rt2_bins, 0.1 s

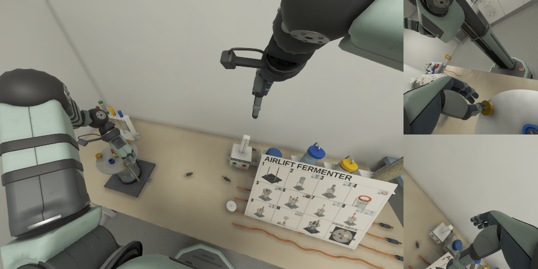R 455 -26 513, 0 0 -100, 100 0 0, 81, tips 13 -10 103, 18 89 104, 3 90 105, -11 90 102. L 357 396 209, 1 -2 -100, 37 93 -2, 10, tips 16 -27 104, 20 -50 106, 5 -50 106, -8 -34 55. Base. Camera 127 18 718, 66 19 -73, 28 -96 0

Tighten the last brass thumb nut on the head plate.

0 128 128 128 128 128 128 0 128 128 128 128 128 128 128 128 128 128 128 128 128 128 128 128 128 128 117 127 128 128 128 127 128 128 127 128 128 128 128 128 128 128
